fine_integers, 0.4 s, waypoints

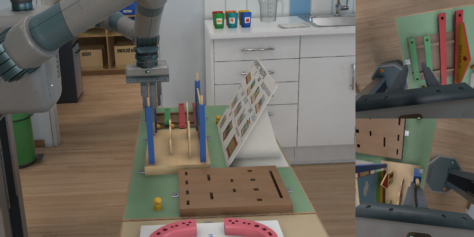R 422 -59 144, 0 0 -100, -100 1 0, 5. L 408 412 54, 0 0 -100, 100 0 0, 46. Base. Camera 501 -1658 660, 0 95 -31, 100 -2 -4
42158,-5910,14350,22136,-22284,-38,510,40840,41161,5440,-22243,-22180,-23,4614,0,0,0

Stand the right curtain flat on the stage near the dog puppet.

42159,-5920,13563,22138,-22306,-42,32,40832,41159,5443,-22244,-22179,-23,4614,-7,-9,3
